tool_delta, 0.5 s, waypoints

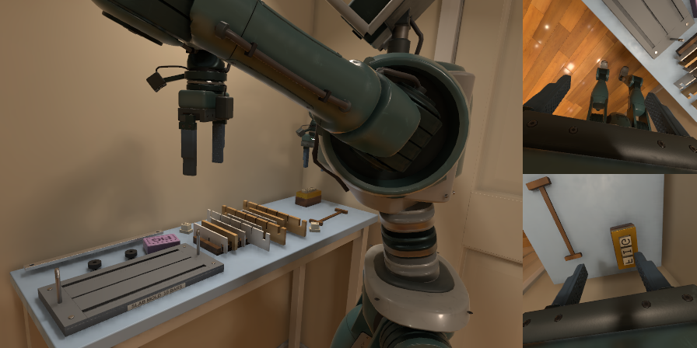R 215 249 1320, -1 100 1, -74 -1 68, 70. L -94 113 602, 0 100 1, 25 0 97, 110. Base. Camera 414, 1 21 98, 100 -4 0

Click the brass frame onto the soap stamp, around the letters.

done
